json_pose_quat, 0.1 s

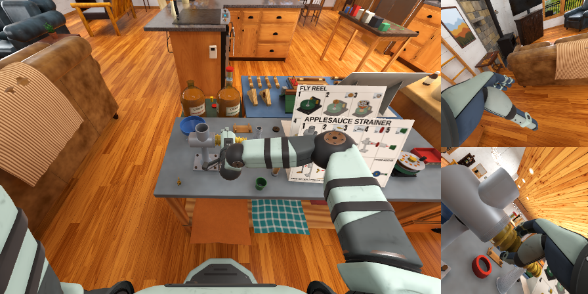R 594 -18 170, 64 -1 -77, 77 0 64, 36, tips 12 16 104, 20 65 105, 5 63 105, -8 36 47. L 407 445 571, 40 28 -87, 57 -82 0, 81, tips 13 10 103, 18 -89 104, 3 -89 105, -11 -90 102. Base. Head 0 50. Camera 133 0 679, 64 0 -77, 0 -100 0
{"right": {"position": [0.594, -0.018, 0.170], "rotation": [0.243, 0.665, 0.664, 0.238], "gripper": 0.036, "thumb": [0.012, 0.016, 0.104], "index": [0.020, 0.065, 0.105], "middle": [0.005, 0.063, 0.105], "ring": [-0.008, 0.036, 0.047]}, "left": {"position": [0.407, 0.445, 0.571], "rotation": [0.076, -0.924, -0.288, -0.241], "gripper": 0.081, "thumb": [0.013, 0.010, 0.103], "index": [0.018, -0.089, 0.104], "middle": [0.003, -0.089, 0.105], "ring": [-0.011, -0.090, 0.102]}, "base": [0.000, 0.000, 0.000], "head": [0.000, 0.872]}

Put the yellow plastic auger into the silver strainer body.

{"right": {"position": [0.594, -0.010, 0.171], "rotation": [0.243, 0.666, 0.664, 0.238], "gripper": 0.021, "thumb": [0.017, 0.052, 0.090], "index": [0.018, 0.047, 0.101], "middle": [0.005, 0.045, 0.098], "ring": [-0.008, 0.035, 0.048]}, "left": {"position": [0.406, 0.445, 0.571], "rotation": [0.076, -0.924, -0.288, -0.242]}}
